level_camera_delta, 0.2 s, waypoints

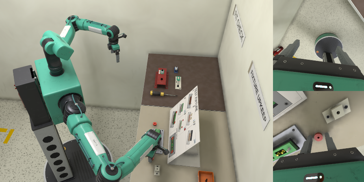R 69 1417 834, -1 100 0, -43 -1 -91, 38. L -177 1208 1553, 0 100 0, 39 0 -92, 110. Base. Camera 1437, -1 71 70, 100 2 0

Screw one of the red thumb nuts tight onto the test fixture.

R500500500500500500475 L500500500500500500500 B500500500
